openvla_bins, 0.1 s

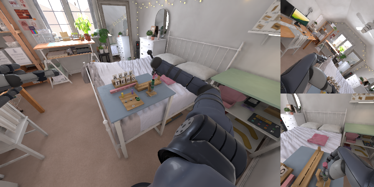R 117 -163 773, -31 32 89, 84 -34 42, 5, tips 15 32 124, 16 60 125, 7 45 63, -10 43 56, -22 42 51. L -245 -50 212, 26 -52 81, 97 14 -22, 96, tips 15 12 123, 21 -106 124, 4 -106 125, -13 -107 122, -28 -104 102. Camera 586, 0 -77 -64

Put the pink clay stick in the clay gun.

128 130 129 128 128 128 0 128 128 128 128 128 128 128 128 128 128 128 128 128 128 128 128 128 128 128 128 128 255 128 128 128 128 128 128 128 128 128 128 128 128 128 128 128
